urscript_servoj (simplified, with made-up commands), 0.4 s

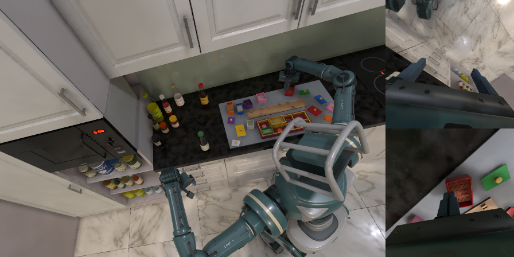R joints -59 126 39 64 118 -76 -124, 517 -492 48, 0 0 -100, -83 -55 0, 2. L joints 5 111 14 108 116 -101 23, 336 421 205, 0 0 -100, 0 100 0, 110. Torso joints 269. Base. Camera -18 378 1118, 55 -17 -82, -57 -80 -21
right: servoj([-1.0246, 2.2070, 0.6724, 1.1246, 2.0593, -1.3344, -2.1711])
right: rq_move(249)
left: servoj([0.0920, 1.9362, 0.2482, 1.8910, 2.0329, -1.7614, 0.3945])
left: rq_move(0)
set_torso([0.269])
set_base([0.000, 0.000, 0.0000])

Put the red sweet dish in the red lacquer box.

right: servoj([-0.9795, 2.2003, 0.6666, 1.1451, 2.0538, -1.3648, -2.1307])
right: rq_move(255)
left: servoj([0.0955, 1.9338, 0.2465, 1.8918, 2.0316, -1.7631, 0.3946])
set_base([0.000, 0.000, 0.0001])
